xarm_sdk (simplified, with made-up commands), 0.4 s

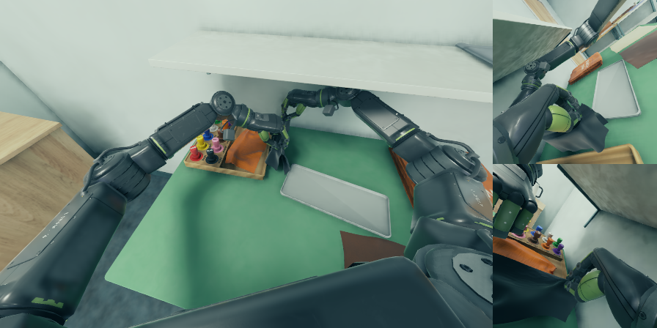R 620 -282 125, 30 32 -90, 62 65 44, 0, tips 20 33 124, 23 46 124, 6 42 123, -10 43 56, -22 42 51. L 463 -205 118, -9 -40 -91, 21 89 -41, 0, tips 20 -47 122, 23 -62 123, 6 -46 125, -10 -43 56, -22 -41 51. Base. Head -12 50. Camera 99 -19 499, 63 -13 -77, -21 -98 0
right.set_servo_cartesian([619.5, -282.0, 124.6, 153.9, -0.5, 136.4])
right.set_gripper_position(0)
right.move_thumb(20.4, 32.8, 124.0)
right.move_index(23.3, 46.5, 124.5)
right.move_middle(5.6, 41.7, 122.6)
right.move_ring(-10.0, 43.1, 55.9)
right.move_little(-21.7, 41.5, 51.0)
left.set_servo_cartesian([462.8, -204.5, 118.4, -155.8, 0.4, 166.8])
left.set_gripper_position(0)
left.move_thumb(19.6, -47.2, 121.9)
left.move_index(23.3, -61.9, 123.2)
left.move_middle(6.0, -46.4, 125.3)
left.move_ring(-9.8, -43.3, 55.8)
left.move_little(-21.8, -41.4, 50.9)
base.move(0.0, 0.0, 0.0)
head.move(-12.1, 50.0)

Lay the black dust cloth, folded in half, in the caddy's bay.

right.set_servo_cartesian([632.2, -258.2, 112.2, 156.0, -0.2, 136.2])
right.move_thumb(19.8, 68.9, 106.4)
right.move_index(17.6, 30.6, 116.2)
right.move_middle(3.8, 30.1, 114.2)
right.move_ring(-10.1, 43.4, 55.7)
right.move_little(-21.1, 40.7, 51.8)
left.set_servo_cartesian([473.2, -179.6, 104.6, -160.3, 0.2, 166.5])
left.move_thumb(20.1, -74.6, 104.7)
left.move_index(21.6, -53.4, 120.6)
left.move_middle(3.5, -29.2, 113.5)
left.move_ring(-10.3, -43.0, 55.6)
left.move_little(-21.5, -41.4, 50.9)
base.move(0.0, 0.2, 0.0)
